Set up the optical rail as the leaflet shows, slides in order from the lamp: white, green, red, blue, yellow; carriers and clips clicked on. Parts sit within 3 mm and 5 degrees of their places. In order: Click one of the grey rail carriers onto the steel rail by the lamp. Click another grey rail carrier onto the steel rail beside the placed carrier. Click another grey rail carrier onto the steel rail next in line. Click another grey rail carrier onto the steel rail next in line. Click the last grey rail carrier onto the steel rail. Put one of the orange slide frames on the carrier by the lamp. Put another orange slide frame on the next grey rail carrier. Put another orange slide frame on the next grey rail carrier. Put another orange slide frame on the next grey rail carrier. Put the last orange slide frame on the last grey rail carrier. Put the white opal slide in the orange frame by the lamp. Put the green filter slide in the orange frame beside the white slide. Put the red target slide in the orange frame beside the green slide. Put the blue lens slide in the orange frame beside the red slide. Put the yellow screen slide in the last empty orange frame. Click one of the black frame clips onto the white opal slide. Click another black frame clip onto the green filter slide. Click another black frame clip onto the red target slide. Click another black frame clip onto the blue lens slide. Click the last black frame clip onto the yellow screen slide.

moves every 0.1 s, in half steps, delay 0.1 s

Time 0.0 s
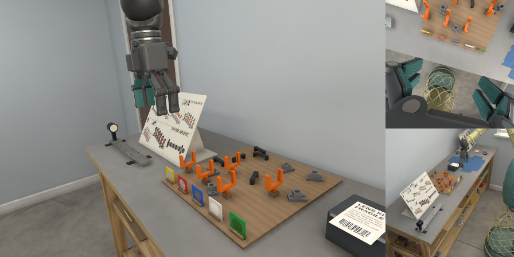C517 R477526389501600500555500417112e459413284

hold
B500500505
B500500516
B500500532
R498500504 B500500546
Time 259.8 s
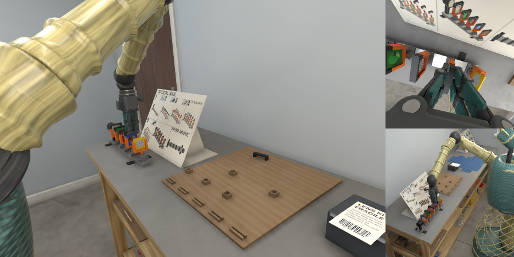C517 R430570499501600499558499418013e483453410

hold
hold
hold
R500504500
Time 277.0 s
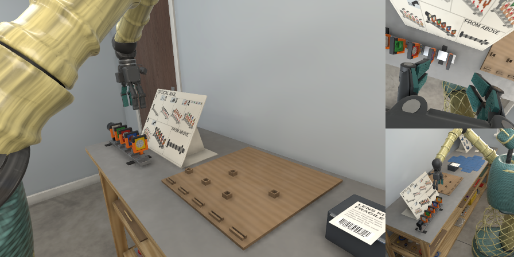C517 R441540482500600500558500419090e494436385

done
